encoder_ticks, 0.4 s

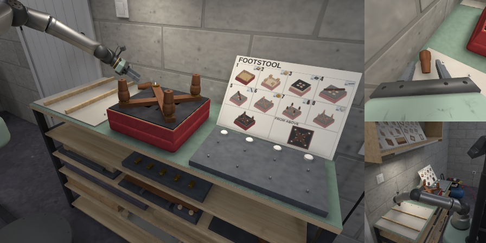R joints -29 67 -44 77 -21 23 88, 765 -100 82, 46 -63 -62, -81 -59 0, 54. Torso joints 511. Base. Camera -89 -864 457, 75 42 -51, 49 -87 2
1721,2812,1550,2925,1813,2308,3046,54,511,0,0,2048

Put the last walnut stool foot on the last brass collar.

1737,2853,1552,2897,1821,2297,3058,54,511,0,0,2048
